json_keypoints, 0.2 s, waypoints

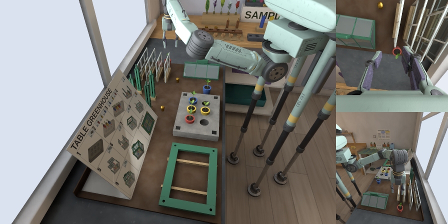R 558 -448 188, -2 -2 -100, 93 -38 -1, 52. Base. Camera 939 649 750, -22 -69 -69, -95 33 -2
{"arm": {"points": [560.0, -446.4, 308.2, 524.8, -434.9, 188.6, 591.1, -462.1, 187.9]}, "base": [0.0, 0.0, 0.000]}

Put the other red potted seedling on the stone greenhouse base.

{"arm": {"points": [560.3, -502.5, 242.0, 529.9, -484.2, 121.8, 591.9, -520.2, 122.1]}, "base": [0.3, -0.1, 0.001]}
